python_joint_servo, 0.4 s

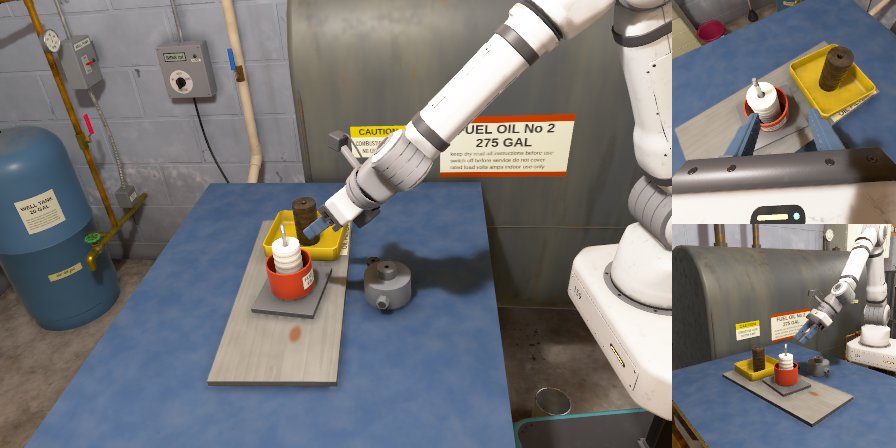R joints -3 17 117 -75 29 -76, 633 -71 172, 58 -44 -69, -60 -80 0, 58. Torso joints 472. Camera 592 709 679, 2 -84 -55, -99 4 -9
arm.servo_j([-0.058, 0.292, 2.038, -1.315, 0.506, -1.330])
arm.gripper.move(0.058)
torso.move(0.472)

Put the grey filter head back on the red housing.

arm.servo_j([-0.099, 0.214, 2.312, -1.597, 0.498, -0.963])
